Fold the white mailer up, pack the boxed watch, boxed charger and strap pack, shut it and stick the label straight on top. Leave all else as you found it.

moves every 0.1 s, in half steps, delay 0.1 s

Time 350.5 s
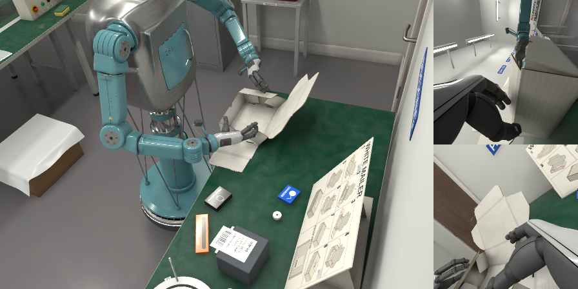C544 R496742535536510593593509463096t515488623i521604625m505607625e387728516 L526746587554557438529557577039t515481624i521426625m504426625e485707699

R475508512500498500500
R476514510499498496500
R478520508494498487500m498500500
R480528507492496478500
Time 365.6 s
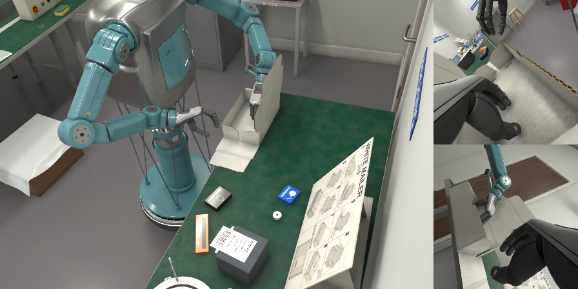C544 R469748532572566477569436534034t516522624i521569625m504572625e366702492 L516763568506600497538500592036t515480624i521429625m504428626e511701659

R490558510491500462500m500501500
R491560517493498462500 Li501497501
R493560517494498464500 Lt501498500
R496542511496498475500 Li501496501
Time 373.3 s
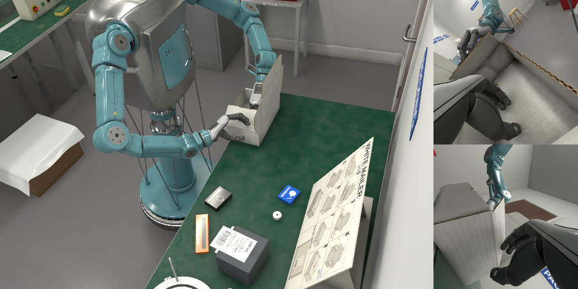C544 R500747531586550505536431562039t515520624i521572626m504574625e397703483 L516763568506600497538501592037t515480624i521428625m504428626e511701659

R512498525473500515500i501502500 Lt501498500i501497501
R509500518481498513500i501502500
hold
R502502502i501502500
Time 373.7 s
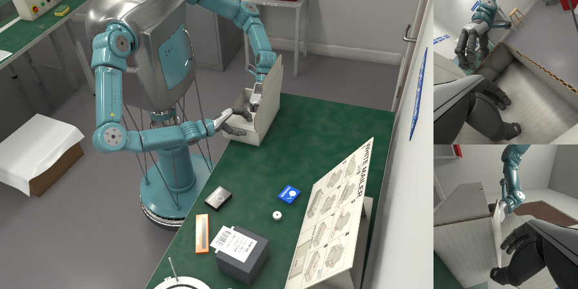C544 R502747534582557498541443571039t515520624i521574626m504574625e394706485 L516763568506600496538501592037t515480624i521427625m504428626e511701659

Lt500498500
Lt500497500i500497501
R507502505498502500500e490522521
R514500511493506503500e468564561
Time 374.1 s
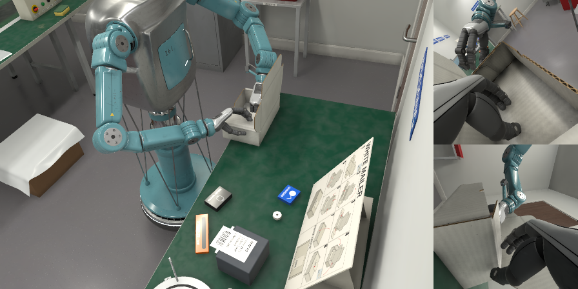C544 R502747535582557498541443571040t515520624i521575626m504574625e394707487 L516763568506600496538501592037t515479624i521427626m504428626e511701659

R516498511489508506500e453592603
R513498504487512506500i500499500e455596632
R511506498482512509500e472582639 Lt501497500
R509514496473508515500t500504500e497558613
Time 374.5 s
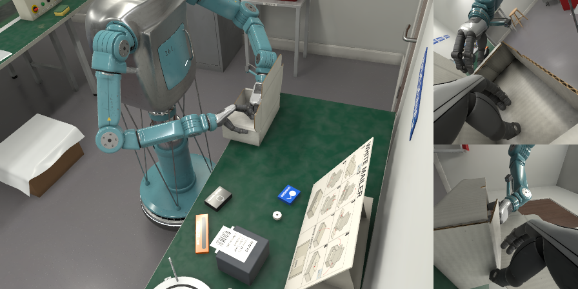C544 R504746536579560487548452573043t515517625i521575626m504574625e386725511 L516763568506600496538501592036t515479624i521428626m504428626e511701659

R509518498466500518500e517534572
R510518500466496520500t501503499e526518537 Li500498500
R508518499468492519500i500498499
R506518501470484519500t501500500i500497500
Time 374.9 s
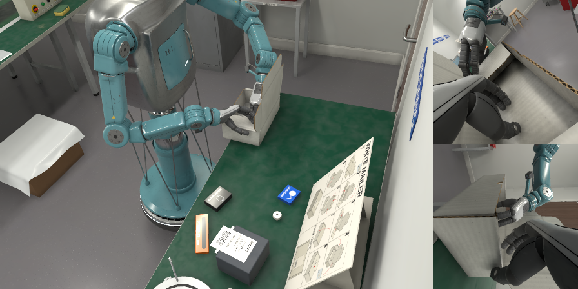C544 R505750535571565474551477583039t515521624i521575625m504574625e390730520 L516763568506600497538501592036t515478624i521427625m504428626e511701659

R504522501476480518500
R502528500483486517500i500498500 Lt501498500
R500532502489492514500
R502532502491494515500 Li500499501
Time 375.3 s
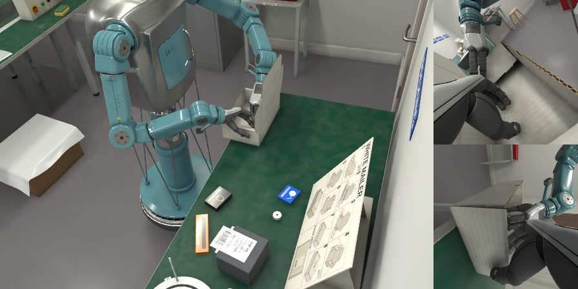C544 R506755536566569472544495590039t516520624i521573625m504574625e395729517 L516763568506600497538501592036t515478624i521427625m504428626e511701659

R502526500492496511500
R502516500495498505500
hold
Rt499500500i501500500
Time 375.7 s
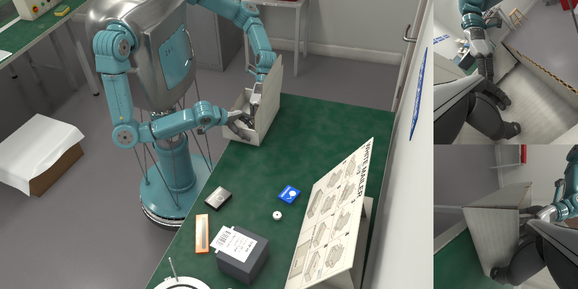C544 R506758536563571470542500591039t515520624i521574625m504574625e397729517 L516763568506600496538501592036t515479625i521428626m504428626e511701659

R500502498
Rt500502500m500498500 Li500499500
R501504496t500505500m500495500
R499504494t500505500
R499506492t500499500i499500500m500495500
R499506492t500498500m500495500
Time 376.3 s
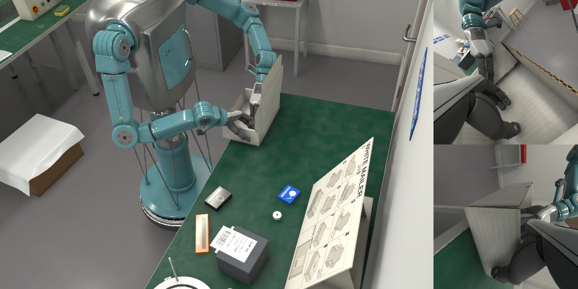C544 R505758535563571470543500591034t515523625i521575625m504569625e397729516 L516763568506600497538501592036t515479625i521427625m504428626e511701659

R499506492 Lt502498499
R500506490t501511498i500494499m500498499 Li501500500
R500504490t502523494i500487497m500494497
R500504490t503530490i500481495m500491496 Lt501499500
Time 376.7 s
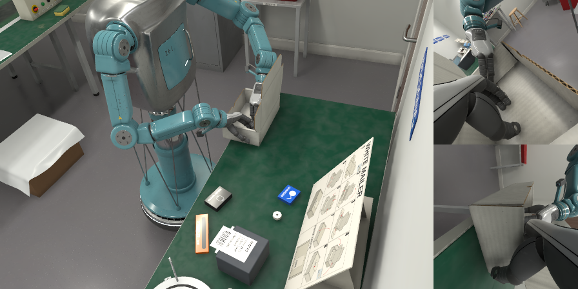C544 R505759534563572470542500591033t515523624i520574625m504568625e396729516 L516763568506600497538501592035t515478624i521427625m504428626e511701659

R499504492t502522492
R499504492t501515495i500488497m500493498
Li500500501
Rt502516494i500486497m501491498
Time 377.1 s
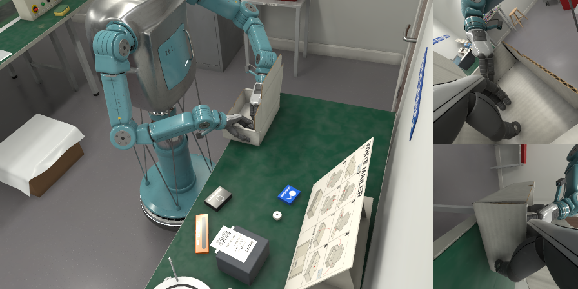C544 R505760533564571471542500591018t516534622i520569624m504566624e396728515 L516763568506600496538501592036t516478624i522427625m504428626e511701659

R499502494502500500500t502519493i500483496m501490497 Lt500500501
R499498494506500499500
R499498492509502498500
R501496492509502496500
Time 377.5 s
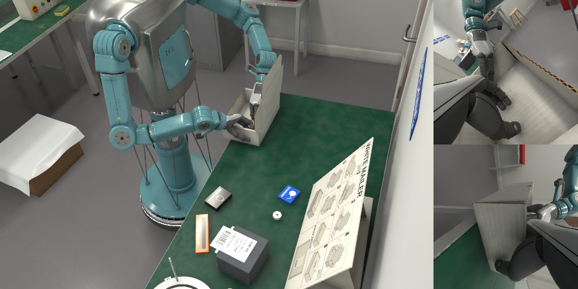C544 R504760533564572473542496591017t516535622i521569625m504566625e395728514 L516763568506600496538501592035t516478624i521428626m504428626e511701659

R501492494507500495500
R501490494507500495500
Rt502520492i499482494m500487495 Lt499501500i499500500
hold
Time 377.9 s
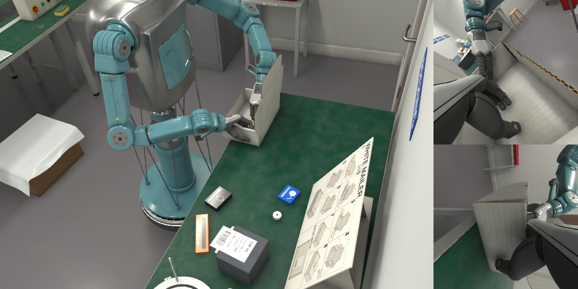C544 R504759532566572477542491590013t516537622i521565624m504564625e394727513 L516763568506600497538501592035t516478625i521428626m504428626e511701659

R502492498t501520492m500488496
Rt501519492i500491497 Li500498500
Rt501520492m500490497
Ri499490497
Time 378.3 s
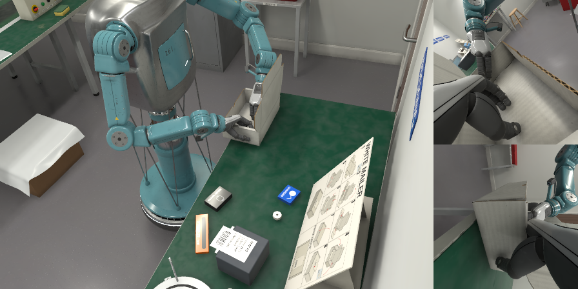C544 R504759532566571477542490590005t517540622i521558623m504560624e394727513 L516763568506600497538501592036t515479625i521428625m504428626e511701659

Rt501521491m501489496
R502504502498502502500t501522490i499489496m501488495 Li501498501
R502516502487502506500
R501522504482500509500e512504510
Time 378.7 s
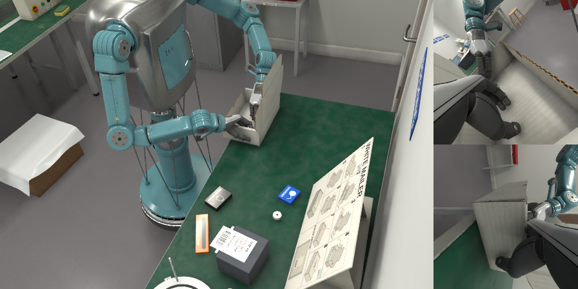C544 R504759532565571474543494590004t516539622i520558623m505559625e395728514 L516763568506600497538500592035t515478624i521428625m504428626e511701659

R502524502
R500526500
R500530500
R500534500t503523489i500488495m500490496
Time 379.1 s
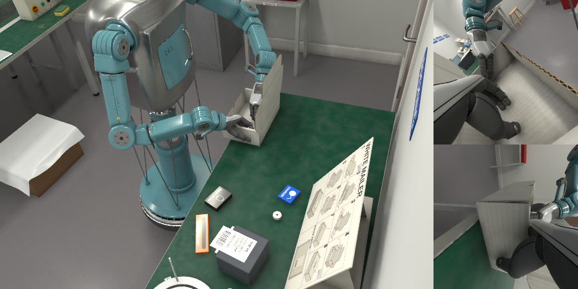C544 R504760532565570470542499591004t515539622i520558623m504558624e395728514 L516763568506600497538501593035t515478624i521428625m504428626e511701659

R500536500
R500536498
Lt500502500
R500534498
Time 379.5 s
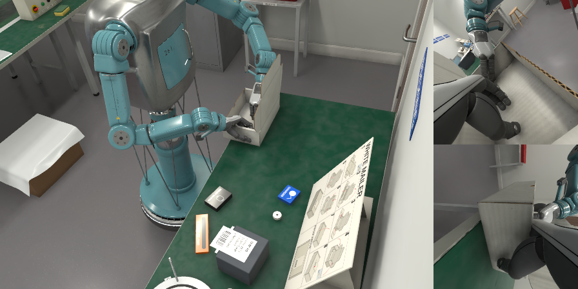C544 R504761532565570471543498590004t513539622i521557623m503558624e395728514 L516763568507600497538501593035t515478624i521428625m504428626e511701659

hold
Li501498501
R500530498 L501514506t500503500i501497501m500499500
R500516498 L501500506i502496501
R500500498 L499478504502500500500t500503500
R500498498 L500446502494490499500t500501500
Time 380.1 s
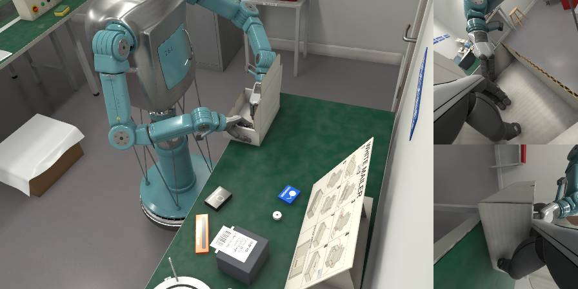C544 R504761532564571471543499590004t513539622i521558623m503558624e395728514 L516763569506600497538500592040t515481624i522425626m504427626e511700660

L502416502484476497500t500499500i499501499
Rt503518493i499491497m501492497 L504404509478470496500
R500502500t503515495i500493498m501493498 L507404516478470498500
R520502491m501493497 L515422527480470498500
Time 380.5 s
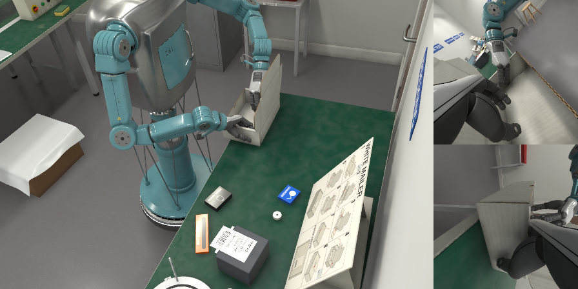C544 R505760532563572471542500591004t514539622i521558624m504559625e396728514 L517745569509599487522511597039t515480624i521426625m504427626e512696671

R542502483500502500500i500492497 L523442539480470498500
R555502478t502515494 L532460549478470498500
R555502476500502502500t503519492i499491496m500491496 L539470556478468498500
R549502478t503522491i499489496m500490496e548492491 L541472562478468498500
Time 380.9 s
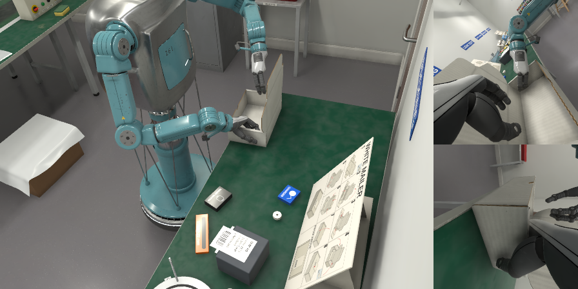C544 R511760529563572470543500590005t514539623i521558624m504559625e402727514 L521734576514596476504524597039t515480624i521426625m504427626e509695682

R542502481500502500500t504524489i499488495m500489495e540492491 L545468567478470498500
R538502483t503522491i499489496m500490496 L546468571478470498500
R535502484500502500500t504522490i499488495 L548468572478468496500
R522500490t504524489 L548470570478468496500
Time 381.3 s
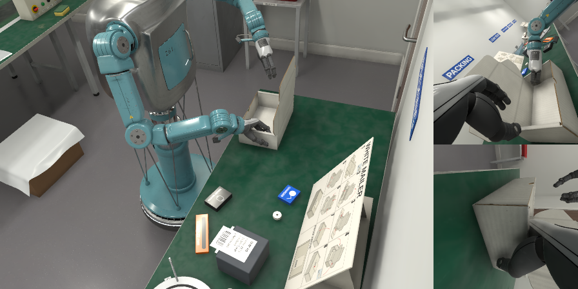C544 R522760524563572470544500590004t513539623i520558624m503559625e413725512 L532726591523590464480541589039t515480624i521426625m504427626e498690702

Ri500487495m501489495 L548470570480470498500
L546468569480470498500
Rt503521490i500489495m501490495 L545470567480470498500
Rt502515494i500493497m501492497 L529482544486480497500
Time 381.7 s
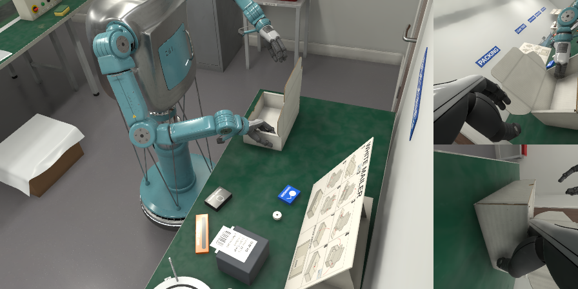C544 R524760523562572469544500590004t513539623i521558624m503559625e414725512 L542719606534584457462554575039t515480624i521426625m504427626e489685712

L513494517
hold
L500500500500498500500
hold
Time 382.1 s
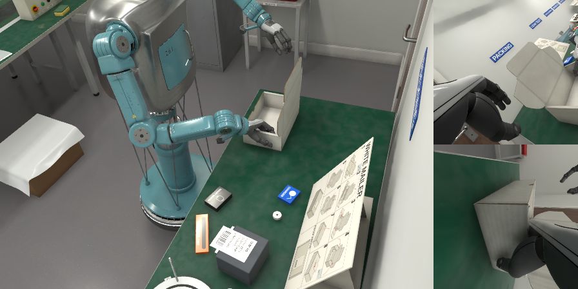C544 R524760523562572469544500590005t514539623i521558624m504559625e414725512 L545717610537582455458557571039t515480624i521426625m504427626e487686713

hold
hold
L500502498
hold
R500502502
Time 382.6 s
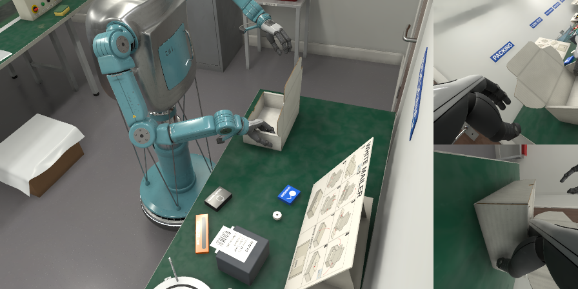C544 R524760523562572469544500590005t514539623i521558624m504559625e414725512 L545717610537582456458557570039t515480624i521426625m504427626e487686713

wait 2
R500500502t501509497i500496499m500496498
Rt500501500i500499500m500499500
R500498500t500499500i500501500m500501500
R498488502500502498500t500499500i500502500m500502500
R482454507507506493500t500499500i500502500m500502500
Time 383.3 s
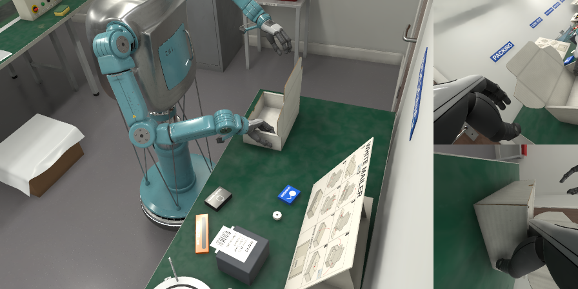C544 R523759524562572469545500589009t513537623i521560624m504560626e414726513 L545718609537582456458557570039t515480624i521426625m504427626e487686713

R465420512515512486500t500498500i500503500m500503500
R452406505519514483500t501489500i500509500m500509499
R450414495520516481500t501484500i500516501m500515499
R458444484522518478500t501480501i500520502m500515500e436506507
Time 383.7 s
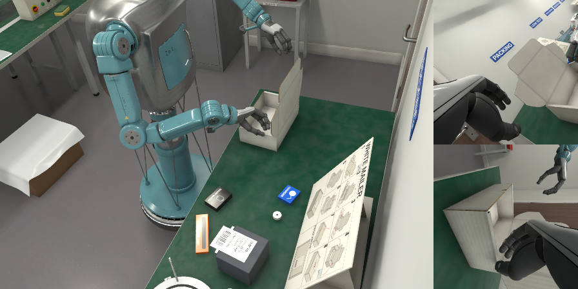C544 R515742525567568471552484584027t514528624i521569624m504570625e403728514 L545717610537582456458557570039t515480624i521426625m504427626e487686713

R469476478525520476500t501480501i500520501m500517500e437504513
R477494471525520476500t501481500i500519500m500516500
R478500467525520476500t501483500i500516500m500516500 L500500500
R476504463525520476500i500509500
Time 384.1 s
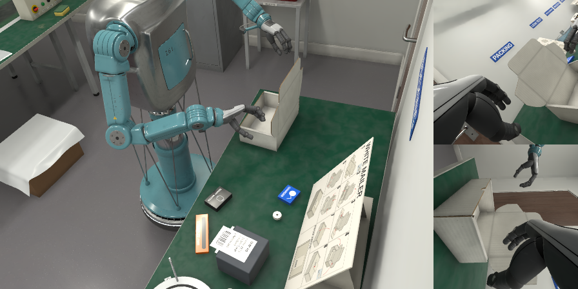C544 R509738520575561473558460571073t515504624i521594626m504590625e390728516 L545718610537582456458557570039t515480624i521426625m504427626e487686713

R475504461525520476500t500494500i500501500
R473504460523520476500
R475504461523518476500
R473506456525520476500e478420378
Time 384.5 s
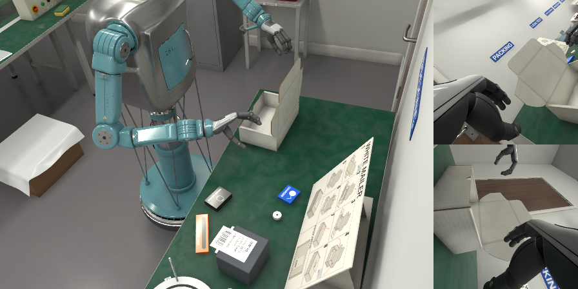C544 R505738513580553472558441556083t515498624i521596626m504595625e382726514 L545718610537582456458557570039t515480624i521426625m504427626e487686713

R469510446524522478500
R467504449524520478500
R470500454524520480500
R475498461525524496500
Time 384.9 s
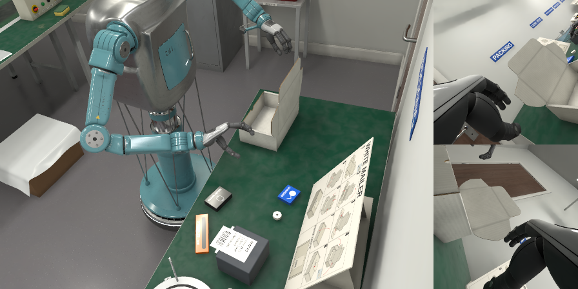C544 R497739501584545469554422533083t515498624i521595626m504595625e377712495 L545717610537582456458557570039t515480624i521426625m504427626e487686713

R482498464524524513500
R483494470523522520500e472514531
R483494472521522520500e485488493
R483496468523522520500
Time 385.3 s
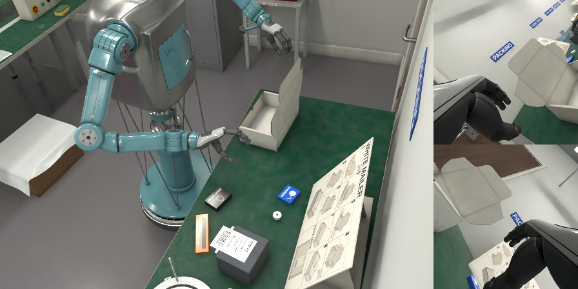C544 R493739494572559464566425510083t515498624i521595626m504595625e372713499 L545718610537582456458557570039t515480624i521426625m504427626e487686713

R482500464524522523500
R481498462524522525500
R478498463524522525500
R478498463524522523500
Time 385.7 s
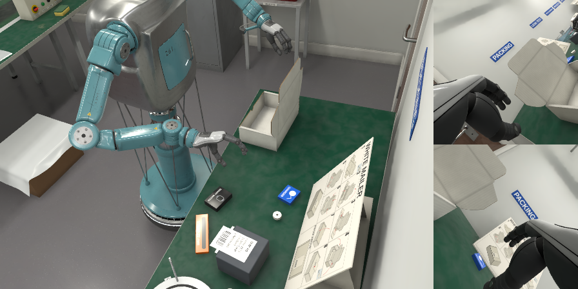C544 R489739487558574465576436489083t515498624i521595626m504595625e373705491 L545717610537582456458557570039t515480624i521426625m504427626e487686713

R479498462524522523500
R479498462524522523500
R479498462524524523500
R481498462524524523500
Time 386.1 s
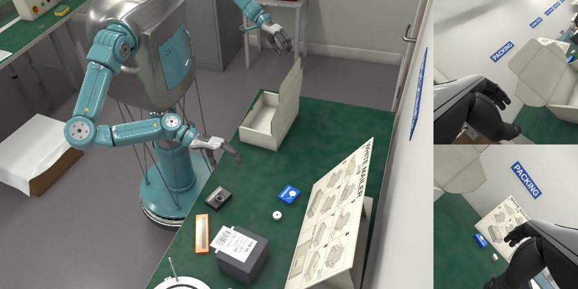C544 R483739479537589473582455464083t515498624i521595626m504595625e375694482 L545718610537582456458557570039t515480624i521426625m504427626e487686713

R483498462522522522500
R484498467522522522500
R487500473522522522500
R491500480521518520500
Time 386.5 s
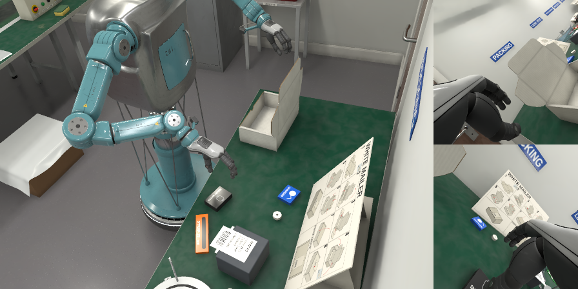C544 R479739472518597484580476445083t515498624i521595626m504595625e379689478 L545718610537582456458557570039t515480624i521426625m504427626e487686713

R496500487516514515500
R496500489512512512500
R494506487512512512500
R490534478514514513500
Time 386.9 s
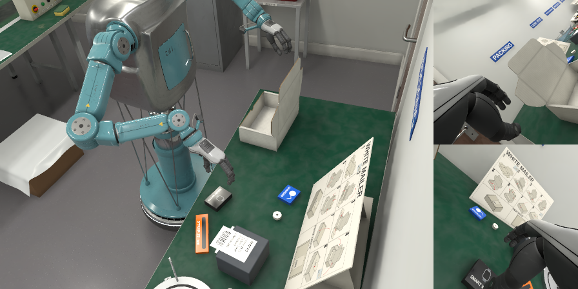C544 R477740470507600493576490435083t515498624i521595626m504595625e383689477 L545717610537582456458557570039t515480624i521426625m504427626e487686713

R485560469514514513500
R488550477511508508500
R494522491504504503500
hold
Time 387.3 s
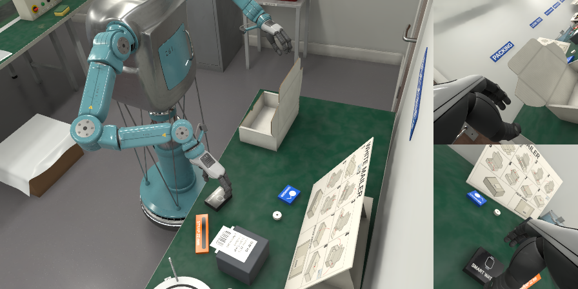C544 R475749465501600500572500430083t515498624i521595626m504595625e384692478 L545717609537582456458557570039t515480624i521426625m504427626e487686713

hold
hold
R500526502500494500500t500505500i500497500m500495500
R499550504500490500500e501510506
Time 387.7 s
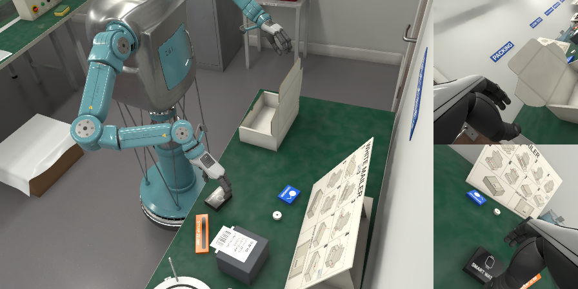C544 R475750466501600500572500431081t515499624i521595626m504594625e384693479 L545717610537582456458557570039t515480624i521426625m504427626e487686713

R497558504500492502500t500505500i500497500m500495500
R500548500t500505500i500497500m500495500
R500544500t500505500i500497500m500495500
R500536500i500497500m500495500
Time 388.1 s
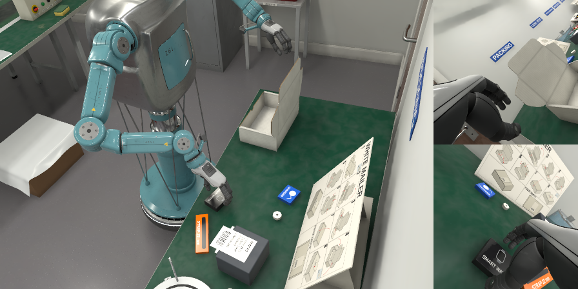C544 R475761466500600500575500434068t515506624i521591626m504587625e385697481 L545718610537582456458557570039t515480624i521426625m504427626e487686713

R500522500t500504500i500497500m500495500
Rt500504500i500497500m500495500
R500500500t500504500i500497500m500495500
Rt500504500i500497500m500495500
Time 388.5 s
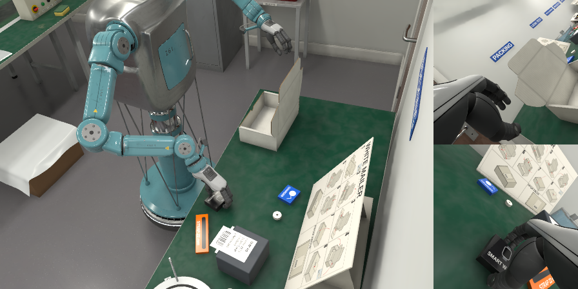C544 R475764466500600500575500434060t515510624i521587626m504582625e385698482 L545718610537582456458557570039t515480624i521426625m504427626e487686713

Rt500504500i500497500m500495500
Rt500499500i500496500m500499500
hold
Ri500496500
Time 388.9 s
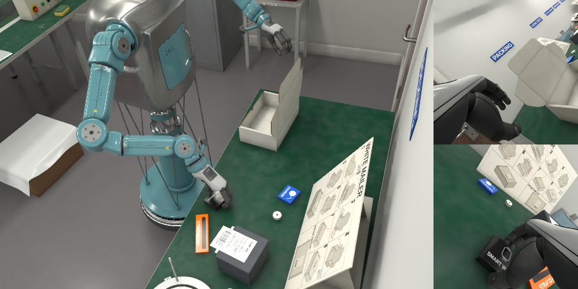C544 R475764466500600500575500434056t515510624i521583626m504580626e385698482 L545718610537582456458557570039t515480624i521426625m504427626e487686713

Ri500496500
Ri500496500
Ri500495500
Ri500495500
Rt500504500i500498500m500499500
R500476500t500511499i500496499m500497499
